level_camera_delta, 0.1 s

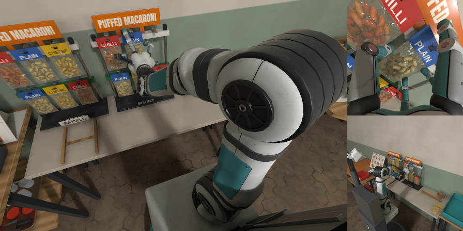R -161 373 636, -32 6 94, 95 0 32, 84, tips 0 -51 146, 98 -32 141, 29 40 146, -29 40 147, -97 -32 140. Base. Camera 680, 0 79 61, 100 0 0

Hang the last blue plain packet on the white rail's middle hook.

R500501503500500500502t500499500i500500500m501501500r500500500l500500500 B500500500
